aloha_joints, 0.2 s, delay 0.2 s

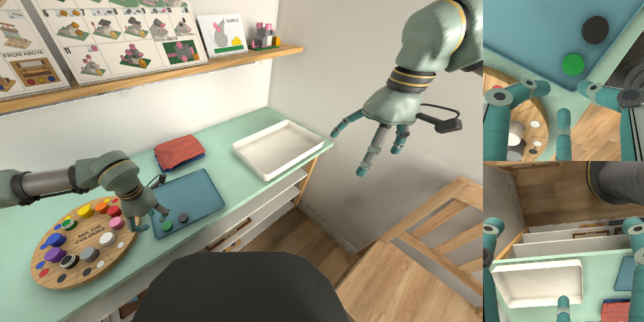R joints 110 56 -82 108 -125 141 91, 423 -306 1114, 0 0 -100, 0 100 0, 142, tips 0 -82 147, 71 41 147, -71 41 147. L joints 84 63 -98 128 -130 98 -53, 375 289 859, 0 0 -100, 1 -100 0, 37, tips 0 27 145, 23 -13 145, -23 -13 145. Torso joints 342. Base. Camera 107 -1 1381, 72 -1 -69, -1 -100 0
[1.471, 1.091, -1.707, 2.227, -2.269, 1.709, -0.931, 0.26, 0.000, 0.027, 0.145, 0.023, -0.013, 0.145, -0.023, -0.013, 0.145, 1.926, 0.985, -1.431, 1.891, -2.190, 2.465, 1.591, 1.00, 0.000, -0.082, 0.147, 0.071, 0.041, 0.147, -0.071, 0.041, 0.147, 0.342, 0.000, 0.000, 0.000]

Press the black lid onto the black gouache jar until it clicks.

[1.431, 0.854, -1.684, 2.108, -2.292, 1.716, -0.815, 0.31, 0.000, 0.030, 0.147, 0.026, -0.015, 0.146, -0.026, -0.015, 0.147, 1.926, 0.986, -1.429, 1.894, -2.189, 2.466, 1.593, 1.00, 0.000, -0.082, 0.147, 0.071, 0.041, 0.147, -0.071, 0.041, 0.147, 0.342, 0.000, 0.000, 0.000]
